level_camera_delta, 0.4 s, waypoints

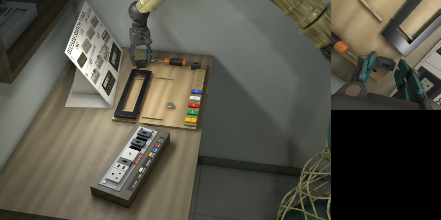R -108 1030 1541, -1 100 0, -96 -1 -28, 58. Base. Camera 1868, 0 65 76, 100 0 0

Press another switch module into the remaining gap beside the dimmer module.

R500501500500500500460 B500500500
